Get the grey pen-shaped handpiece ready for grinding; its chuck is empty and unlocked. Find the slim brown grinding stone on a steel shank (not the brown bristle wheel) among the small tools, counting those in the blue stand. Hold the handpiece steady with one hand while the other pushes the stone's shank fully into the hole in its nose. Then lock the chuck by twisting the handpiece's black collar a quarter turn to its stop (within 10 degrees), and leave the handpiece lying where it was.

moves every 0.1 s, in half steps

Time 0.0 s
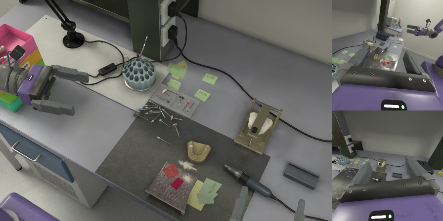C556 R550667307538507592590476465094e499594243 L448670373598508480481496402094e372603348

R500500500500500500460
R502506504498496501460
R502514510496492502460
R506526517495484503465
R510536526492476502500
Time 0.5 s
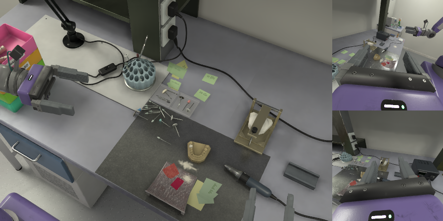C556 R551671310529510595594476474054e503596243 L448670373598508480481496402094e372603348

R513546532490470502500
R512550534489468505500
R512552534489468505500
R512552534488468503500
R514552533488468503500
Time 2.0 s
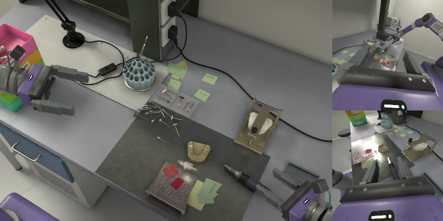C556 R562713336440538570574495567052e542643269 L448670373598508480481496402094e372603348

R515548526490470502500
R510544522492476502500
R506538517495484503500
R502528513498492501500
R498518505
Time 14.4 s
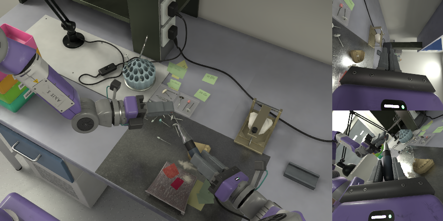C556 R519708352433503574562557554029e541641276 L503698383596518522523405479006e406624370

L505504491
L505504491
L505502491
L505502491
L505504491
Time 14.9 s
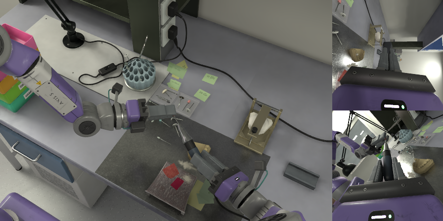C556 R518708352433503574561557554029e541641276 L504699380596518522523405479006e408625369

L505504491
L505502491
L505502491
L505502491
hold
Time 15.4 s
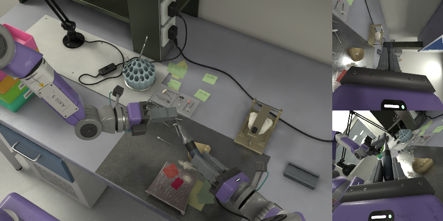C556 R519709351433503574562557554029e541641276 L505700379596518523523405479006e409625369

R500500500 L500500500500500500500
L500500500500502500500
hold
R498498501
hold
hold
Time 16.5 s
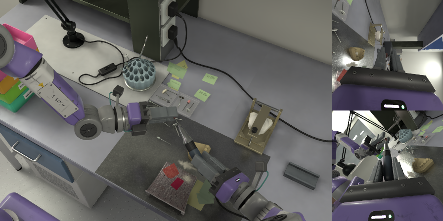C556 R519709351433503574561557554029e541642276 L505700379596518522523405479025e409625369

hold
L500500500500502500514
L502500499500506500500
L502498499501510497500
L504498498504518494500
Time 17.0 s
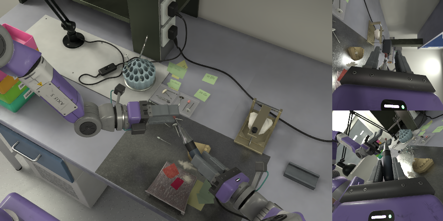C556 R519709351433503574562557554029e541642276 L505699379597517516520405477044e408626370

L505500497505526491500
L507502497506530488500
L506500495506532490500
L506500493508532489500
L506500493509532491500
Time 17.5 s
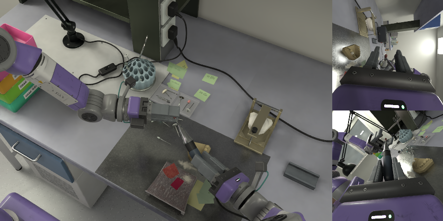C556 R519709351433503574562557554029e541642276 L507700377599507489503406467044e406634375

L507502492509534491500
L508500489511534490500
L507500488512532492500
L506500488514532493500
L506500490514532493500
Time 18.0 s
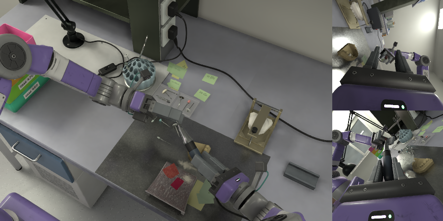C556 R519709351433503574562557554029e541642276 L509700375591503459484410459044e411641376

L508500489514530493500
L507502488514530493500
L505500487517530494500
L505500487518530496500
L506502488518528496500
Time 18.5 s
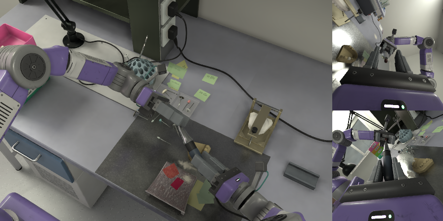C556 R519709351433503574562557554029e541642276 L511700371576507435467419452044e420647375

L507502488520528495500
L507500486520528495500
L505502487522528494500
L505502487522526496500
L506500484522524496500
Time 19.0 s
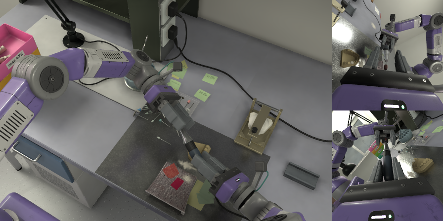C556 R519709351433503574562557554029e541642276 L512701368557519420450431448044e429652372

L506502484524524495500
L504504485525524497500
L504504485525524497500
L505502487527522496500
L504504485527522496500
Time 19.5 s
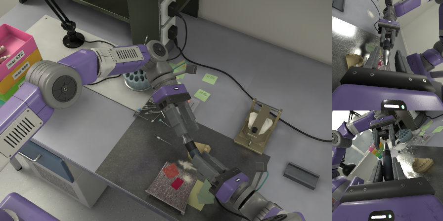C556 R519709351433503574562557554029e541642276 L513701364541536416437445446044e437653367

L504504485528522498500
L504506485528520498492
L504504485530518497500
L504506485530518497500
L504506485531516496500
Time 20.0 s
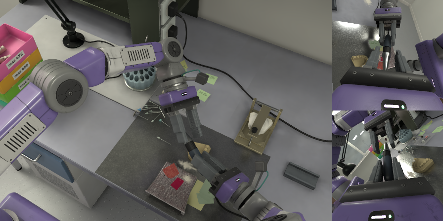C556 R519709351433503574562557554029e541642276 L515703359526559424424463446037e443647361

L504508485531516496500
L503506488531516496500
L505506487531514496500
L505506487531512496500
L503506488530510497500
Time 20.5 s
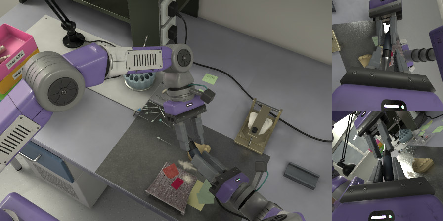C556 R519709351433503574561557554029e541642276 L516705356520579441416483449036e445634354

L502506490521508499500
L502504495515504499500
L503502496508502498500
hold
hold
L500500500500500500464
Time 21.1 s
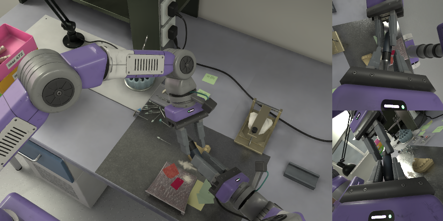C556 R519709351433503574562557554029e541642276 L516706355519584449414488450036e445629350

hold
hold
hold
hold
hold
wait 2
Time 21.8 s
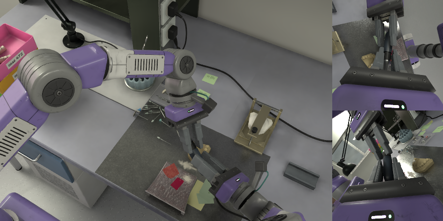C556 R519709351432503574561557554029e541642276 L516706355519584449414489450023e445629350

L499500498504502494500
L497500499507506488500
L497498499512508479500
L497500499516510473500
L496500497517512470500
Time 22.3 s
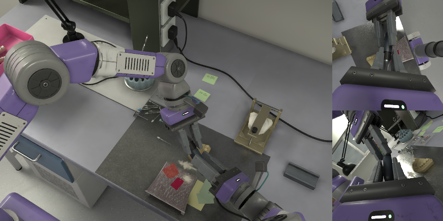C556 R519709351432503574561557554029e541642276 L516706354529584455411506454023e440622350

L495500498517512470500
L496500500517512470500
L497500499517512470500
L497500499515512471500
L497500499515512471500
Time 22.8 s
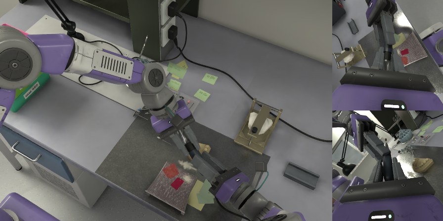C556 R519709351432503574562557554029e541642276 L515706354549579464414539467023e428617354

L497500499517512470500
L497500499517512470500
L496502497517514470500
L497502499517514470500
L497504499517512470500
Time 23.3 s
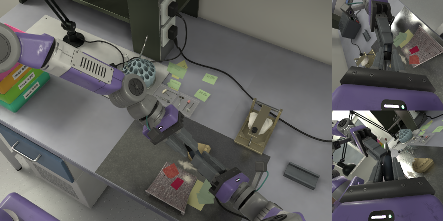C556 R519709351433503574562557554029e541642276 L515706354567567470427566485023e416622365

L497504499517512470500
L497502499517512470500
L497502499517512470500
L497504499516512473500
L497504499514512473500
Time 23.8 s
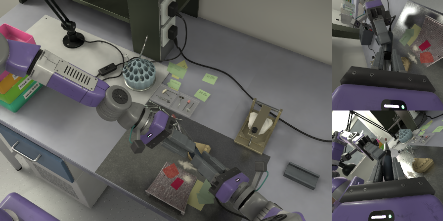C556 R519709351433503574562557554029e541641276 L514707354581550471448586504023e401641378

L497502499513510476500
L499502498512508479500
L499502498511508481500
L499502498511508481500
L498502501511508481500
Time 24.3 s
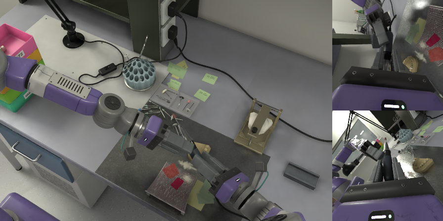C556 R519709351432503574561557554029e541642276 L514707354588536470468593518023e393659382

L498502501509508482500
L500502500507506486500
L499502498505504491500
L499500498505502496500
hold
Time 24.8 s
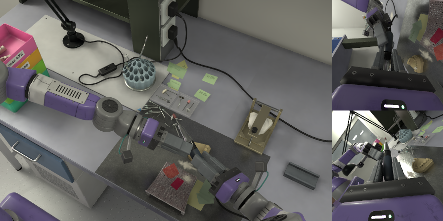C556 R519709351433503574562557554029e541642276 L514708354591528468480595525023e390669383

hold
L500502500500502500515
hold
hold
hold
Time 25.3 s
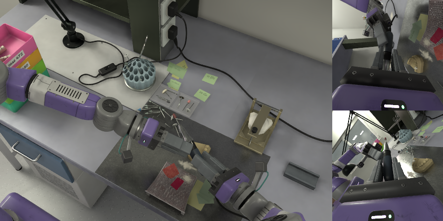C556 R519709351433503574562557554029e541642276 L514708354590528467480595525032e390669383

hold
hold
L497498499500500500512
R502500499 L493498494
R508502498501498497500 L487498491500502500500
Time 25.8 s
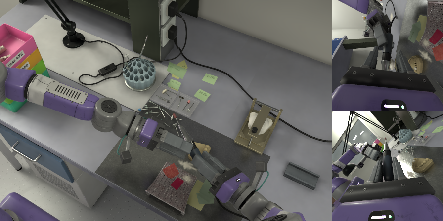C556 R519709351432503574562557554029e541642276 L512708353590528467480595525050e389669383

R521508497502496490500 L481494483500506500500
R532512493506494484500 L478490473500512500500
R549518490507490477500 L482486467500516500500
R559522490509488472500 L485484465500520500500
R562522490510488471500 L488482466500524500500
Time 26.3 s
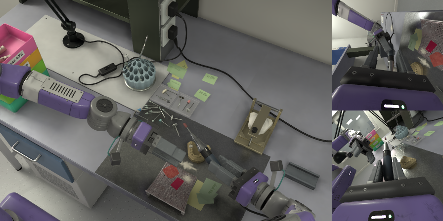C556 R531714349428513568566540563029e542645277 L508704345585528454484595528050e387665383

R564524490509490472500 L490484469500522500500
R564524490509490472500 L492486475500516500500
R563524488510488469500 L494490483500510500500
R564526490510488469500 L497496493500506500500
R562526490509488472500
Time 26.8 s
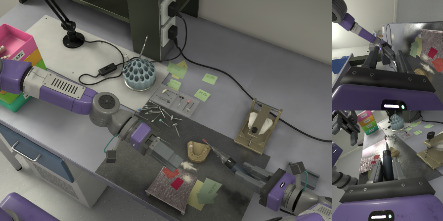C556 R549721345427529561567515573029e543654279 L506702340579528445487595530050e389661383

R556532491508490474500 L500500500
R548542493508492479500
R535550494506494484500
R525554497504496489500
R514546498502498495500
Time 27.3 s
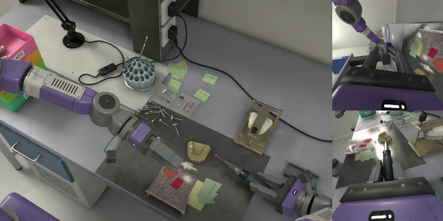C556 R559733344428538558563501578029e543672282 L506702340579528445487595530050e389661383

R506536499501500497500
R503520501501500497500
R500510500
hold
hold
R500502500500500500513
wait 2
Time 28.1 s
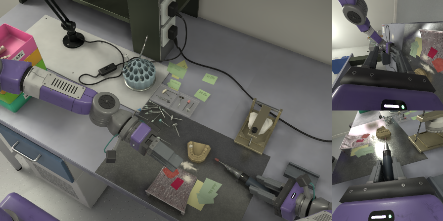C556 R560737344428539558563500578029e541680283 L506702340579528445487595529050e389661383

hold
hold
hold
hold
hold
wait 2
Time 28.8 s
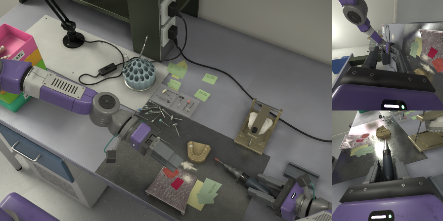C556 R560738344428539558563500578042e541680283 L506702340579528445487595529050e389661383

R500498500500500500518
R500488500
R501474497
R498454492
R493438486
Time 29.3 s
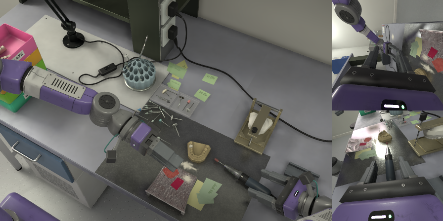C556 R560730342428539558563500578060e543672282 L506702340579528445487595529050e389661383

R484428475
R473426462
R467426454
R464434453
R471450463
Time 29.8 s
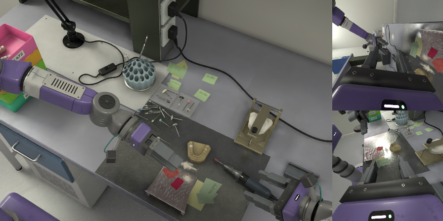C556 R552711332429539558563500578060e542643272 L506702340579528445487595529050e389661383

R482468475
R492486488
R498496496
hold
hold
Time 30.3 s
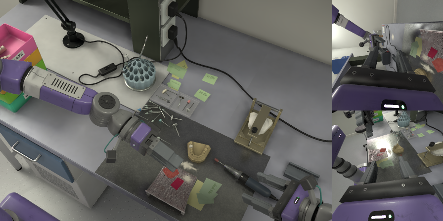C556 R550708330428539558563500578060e540637270 L506702340579528445487595529050e389661383

hold
hold
hold
hold
hold
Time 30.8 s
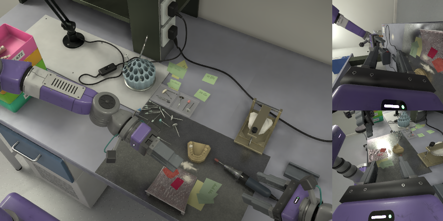C556 R550708330428539558563500578060e540637270 L506702340579528445487595530050e389661383

done
